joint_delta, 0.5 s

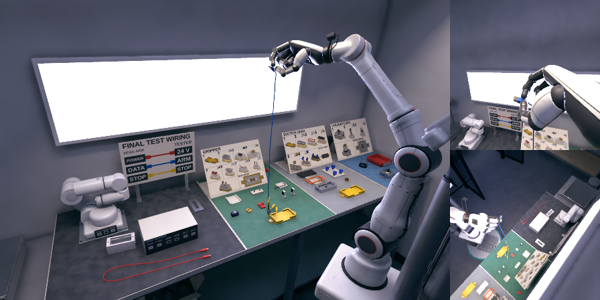R joints 17 -12 61 9 68 0, 568 10 785, 62 47 -63, 78 -41 47, 0, tips 26 53 154, 32 80 159, 9 64 89, -14 61 79, -31 59 72. Torso joints 483. Base. Camera 27 937 921, 59 -69 -42, -76 -65 2

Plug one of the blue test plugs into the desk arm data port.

R317522511294426696500t504516491i496483490m500500500r500500500l500500499
